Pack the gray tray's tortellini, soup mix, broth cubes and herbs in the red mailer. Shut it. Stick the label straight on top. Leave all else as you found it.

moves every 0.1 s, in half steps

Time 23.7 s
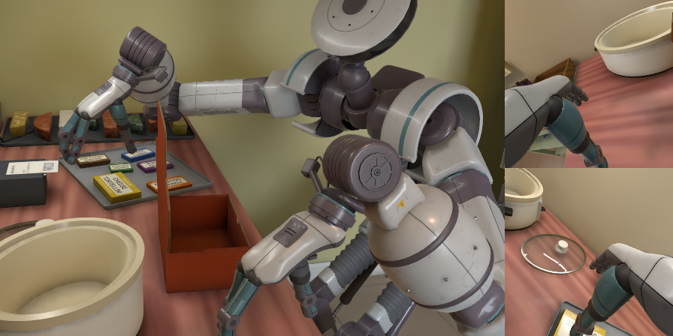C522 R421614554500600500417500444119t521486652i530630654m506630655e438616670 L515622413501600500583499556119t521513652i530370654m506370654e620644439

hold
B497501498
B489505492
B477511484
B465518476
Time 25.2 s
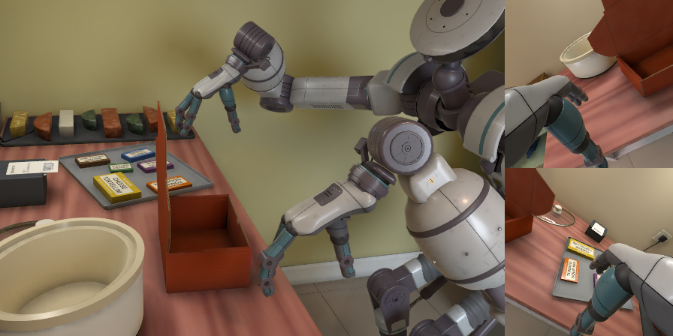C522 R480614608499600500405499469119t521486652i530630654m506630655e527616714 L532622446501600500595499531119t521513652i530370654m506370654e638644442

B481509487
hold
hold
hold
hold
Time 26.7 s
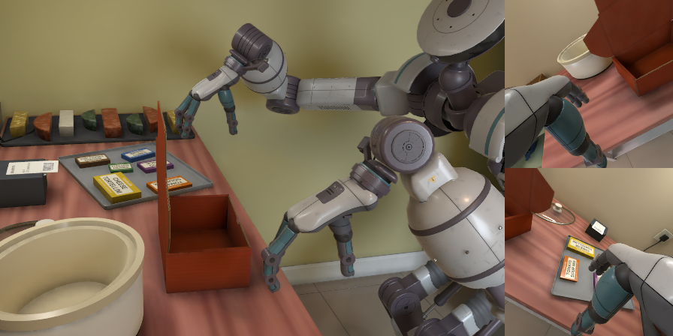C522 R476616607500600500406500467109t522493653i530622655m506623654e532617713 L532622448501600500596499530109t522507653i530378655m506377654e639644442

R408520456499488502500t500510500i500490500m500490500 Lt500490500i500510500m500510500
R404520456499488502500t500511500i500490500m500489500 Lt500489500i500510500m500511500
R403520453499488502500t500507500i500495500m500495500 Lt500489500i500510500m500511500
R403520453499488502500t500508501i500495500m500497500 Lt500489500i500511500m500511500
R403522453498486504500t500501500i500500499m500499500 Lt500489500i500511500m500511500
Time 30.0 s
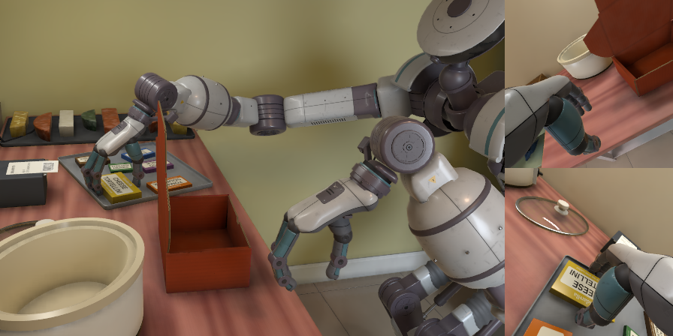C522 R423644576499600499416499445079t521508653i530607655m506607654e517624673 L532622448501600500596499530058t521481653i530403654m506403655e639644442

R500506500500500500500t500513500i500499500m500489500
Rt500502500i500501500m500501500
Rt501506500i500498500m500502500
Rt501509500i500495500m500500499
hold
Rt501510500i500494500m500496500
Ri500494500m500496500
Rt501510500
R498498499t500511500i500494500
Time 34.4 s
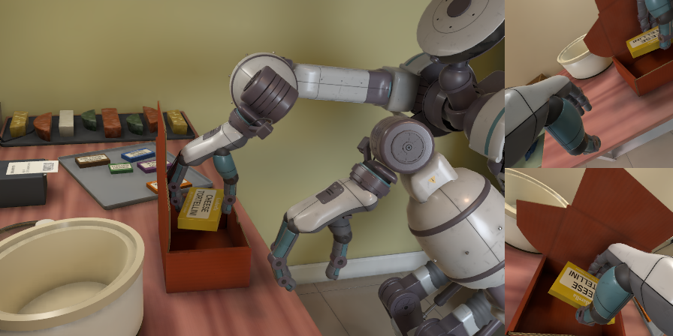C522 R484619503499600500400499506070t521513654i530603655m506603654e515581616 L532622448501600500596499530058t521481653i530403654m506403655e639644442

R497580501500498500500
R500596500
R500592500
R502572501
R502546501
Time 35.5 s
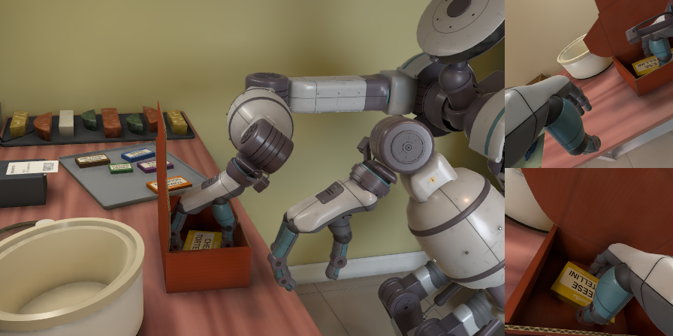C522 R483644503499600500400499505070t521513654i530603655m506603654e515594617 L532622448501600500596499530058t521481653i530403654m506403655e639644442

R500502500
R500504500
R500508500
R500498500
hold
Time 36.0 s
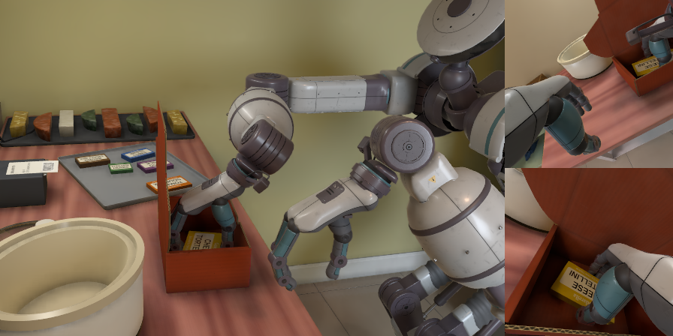C522 R483644503499600500400499505070t521513654i530603655m506603654e515594617 L532622448501600500596499530058t521481653i530403654m506403655e640644442

Rt501510499
hold
hold
hold
R500500500t501505500i500497500m500498500
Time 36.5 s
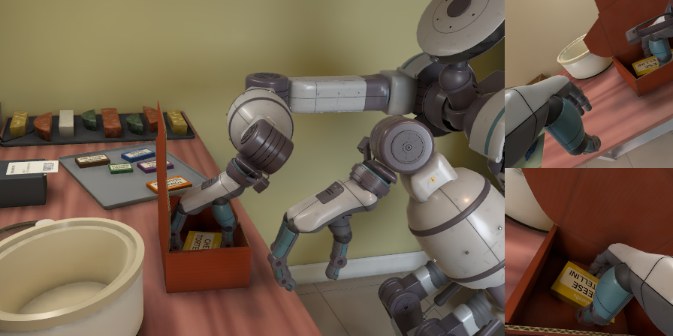C522 R483644503499600500400499505070t521513653i530603655m506603654e515594617 L532622448501600500596499530058t521481653i530403654m506403655e639644442

Rt500500501i500499500m500499500
Rt500499500i500501500m500501500
Ri500501500
Rt500500499i500501500m500502500
Rt500499500i500501500m500502500
R500492500i500502500m500502500
R500476500t500499500
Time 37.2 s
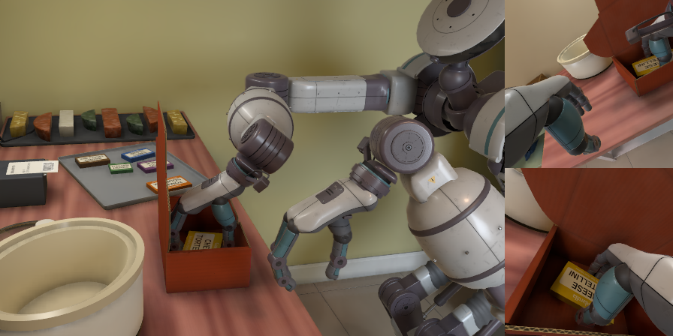C522 R483643503499600500400499505076t521510653i530605655m506606655e515594617 L532622448501600500596499530058t521481653i530403654m506403655e639644442

R500448500i500501500
R500420500
R500400504
R500390513500498500500
R501410540500492500500
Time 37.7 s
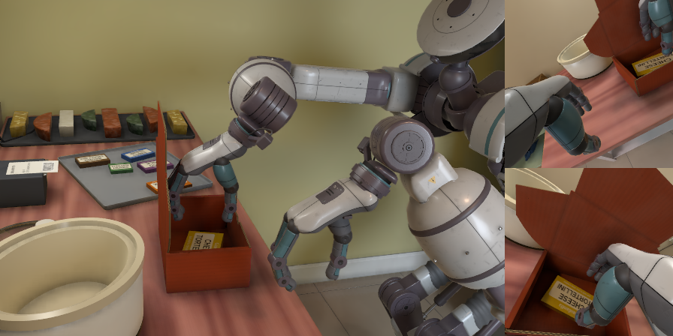C522 R483621504499600499400499504077t521509653i530606655m506606655e515582618 L532622448501600500596499530058t521481653i530403654m506403655e640644442

R504448577500484500500
R504480605500480500500e479504618
R503494618501478498500
R499500616501478498500
R494504614501476498500
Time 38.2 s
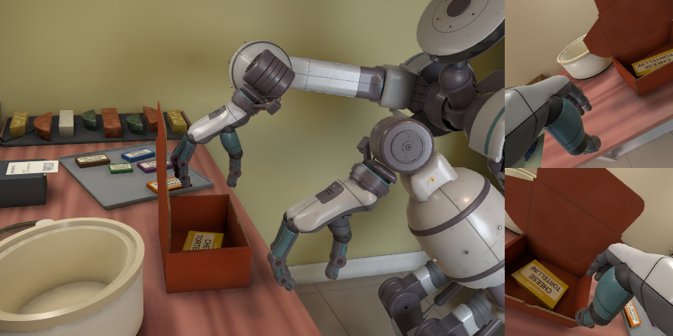C522 R484616528498600499401498488077t521509653i530606655m506606655e511581646 L532622448501600500596499529058t521481653i530403654m506403655e640644442

R485508614501476498500
R472514613501476498500
R461518610501476498500
R451524603501478498500
R444524598500478500500
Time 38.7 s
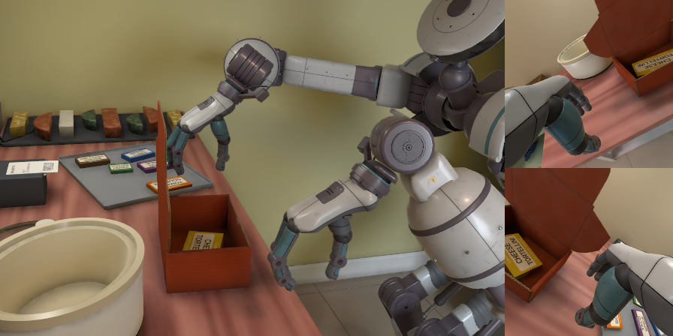C522 R477620555499600500405499468077t521509653i530606655m506606655e514586678 L532622448501600500596499529058t521481653i530403654m506403655e640644442

R441526594500478500500
R439526595500478500500
R439526595498478499500
R440528593498478499500
R443530590500480500500
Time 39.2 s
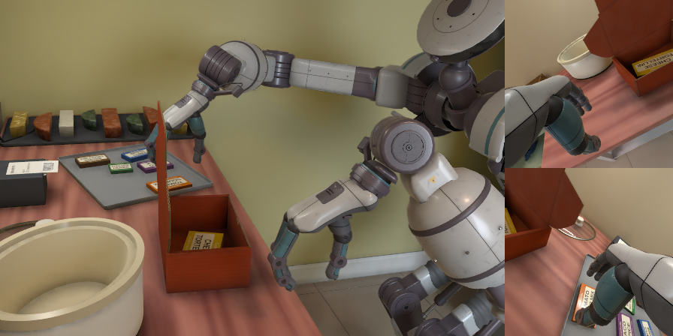C522 R460627582499600499415499448077t521509653i530606655m506606655e523593701 L532622448501600500596499529058t521481653i530403654m506403655e640644442

R453530573500484500500
R469530548500488500500
R485522524
hold
hold
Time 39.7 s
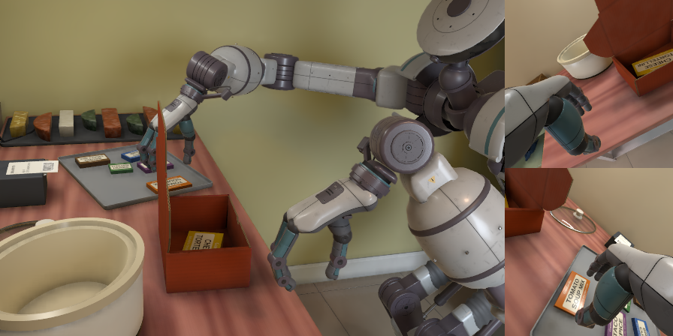C522 R454632591499600499419499442077t521509653i530606655m506606655e527596709 L532622448501600500596499530058t521481653i530403654m506403655e640644442

hold
R500500500
Rt500499500i500502500m500502500
Rt500495500i500506500m500505500
Rt500492500i500509500m500508500
Rt500489500i500510500m500510500
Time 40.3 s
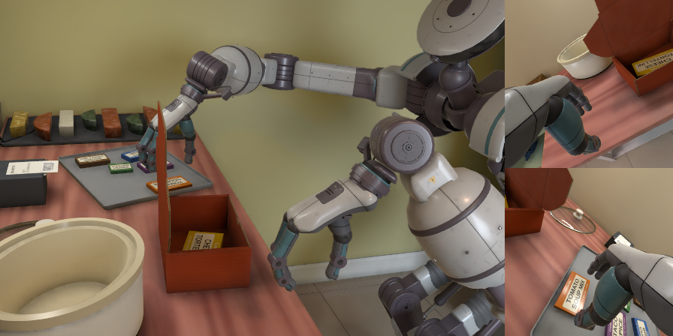C522 R454632591499600499419499442089t521504653i530613655m506613655e527596709 L532622448501600500596499530058t521481653i530403654m506403655e640644442

Rt500489500i500511500m500511500
Rt500491500m500508500
Rm500505500
hold
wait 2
R501512489500498500500
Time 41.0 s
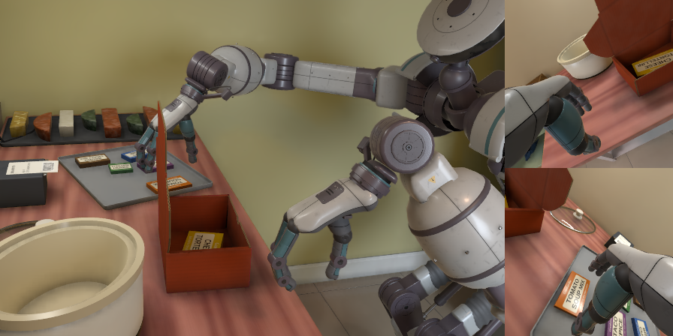C522 R454632591499600499419499442110t521493653i530623655m506623655e527596709 L532622448501600500596499530058t521481653i530403654m506403655e640644442

R503526479500496500500e492504488
R503544475e491510485
R500552480500496500500
R501548487
R502540496
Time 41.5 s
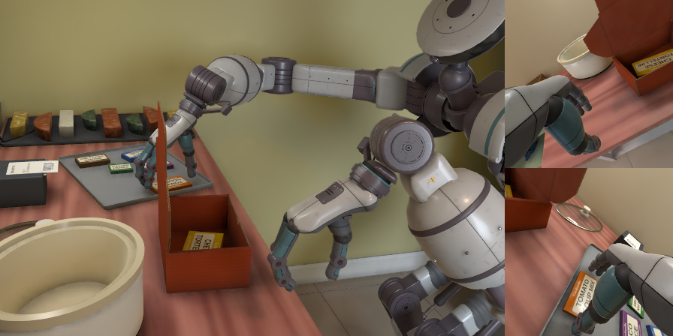C522 R455642586499600500420499439110t521493653i530623655m506623655e525600706 L532622448501600500596499530058t521481653i530403654m506403655e639644441

R502522501
hold
hold
hold
Rt500504500i500498500m500497500
Rt500507500i500494500m500493500
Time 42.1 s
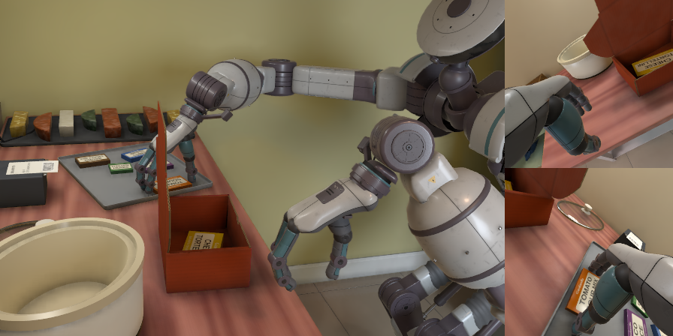C522 R455644586498600499420498439109t521493653i530622655m506623654e526601707 L532622448501600500596499530058t521481653i530403654m506403655e639644442

Rt500510500i500491500m500490500
Rt500511500i500490499m500488500
Rt500502500i500502499m500500501
Rt500505501i500501500m500501500
R500504500t501509501i500498501m500501500
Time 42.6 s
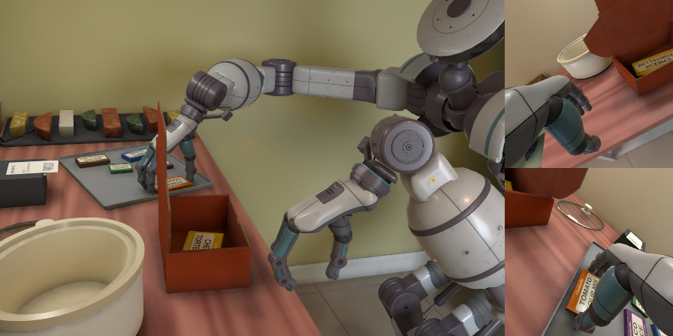C522 R455644586498600499420498439097t521499653i530617654m506617654e526601707 L532622448501600500596499530058t521481653i530403654m506403655e639644442

Rt500510501i500495501m500499500
Rt500511501i500494501m500495500
Ri500494501
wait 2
R500500500
R500490500
R500472500
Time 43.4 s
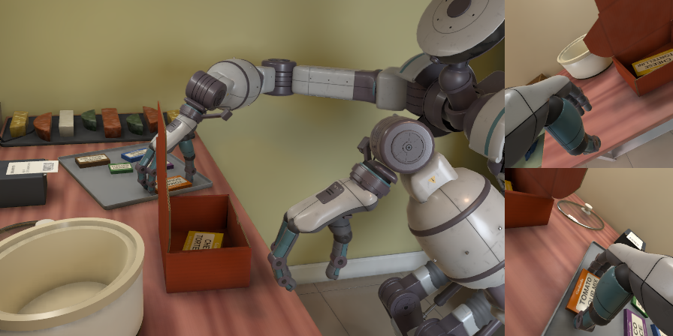C522 R455644586499600500420499439094t521501653i530615655m506616654e526601706 L532622448501600500596499530058t521481653i530403654m506403655e639644442

R500448500
R510432487500506500500
R530422463500516500500
R550430439500526500500
R563444425500532500500e471462438
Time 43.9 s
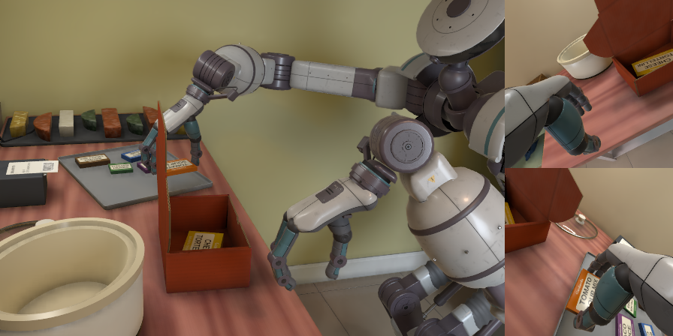C522 R460628580499600499415498448094t521502653i530615655m506616654e523594701 L532622448501600500596499530058t521481653i530403654m506403655e639644442

R571458418501534498500e468462426
R572462414503536499500
R567466412502536501500
R561470405502538501500
R550476400500538500500
